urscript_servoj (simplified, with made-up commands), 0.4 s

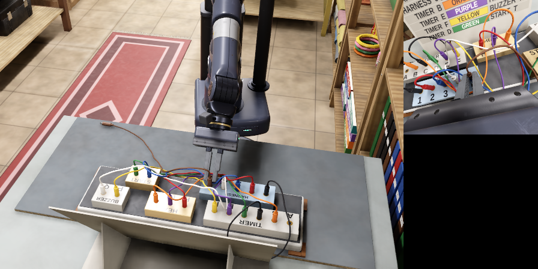R joints 4 28 82 -15 25 19, 665 -69 213, 70 -16 -69, -22 -98 0, 10. Torso joints 296. Base. Camera 1468 -109 1022, -77 2 -64, 2 100 1
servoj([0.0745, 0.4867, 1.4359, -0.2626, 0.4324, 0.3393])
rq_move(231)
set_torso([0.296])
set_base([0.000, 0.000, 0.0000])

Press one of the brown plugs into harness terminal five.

servoj([0.0735, 0.4842, 1.4331, -0.2610, 0.4395, 0.3376])
rq_move(195)
set_base([0.000, 0.000, -0.0001])
